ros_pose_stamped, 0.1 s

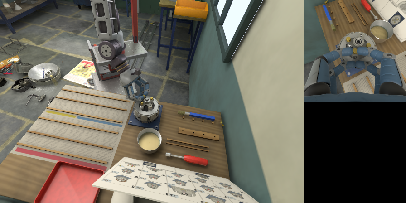R 811 0 106, 60 32 -73, 50 -87 3, 7, tips 18 -11 130, 18 11 130, -18 7 130, -18 -6 130. Camera 1223 -175 626, -56 31 -77, 43 90 5
pose: {position: {x: 0.8109, y: 0.0002, z: 0.1062}, orientation: {x: -0.898, y: -0.245, z: -0.356, w: 0.080}}
gripper: {position: 0.0068}
thumb: {thumb_x: 0.0185, thumb_y: -0.0114, thumb_z: 0.1299}
index: {index_x: 0.0184, index_y: 0.0114, index_z: 0.1302}
middle: {middle_x: -0.0184, middle_y: 0.0068, middle_z: 0.1299}
ring: {ring_x: -0.0184, ring_y: -0.0062, ring_z: 0.1299}

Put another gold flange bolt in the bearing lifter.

pose: {position: {x: 0.8109, y: 0.0002, z: 0.1047}, orientation: {x: -0.898, y: -0.245, z: -0.356, w: 0.080}}
gripper: {position: 0.0000}
thumb: {thumb_x: 0.0185, thumb_y: -0.0104, thumb_z: 0.1296}
index: {index_x: 0.0184, index_y: 0.0080, index_z: 0.1284}
middle: {middle_x: -0.0184, middle_y: 0.0042, middle_z: 0.1287}
ring: {ring_x: -0.0184, ring_y: -0.0036, ring_z: 0.1281}
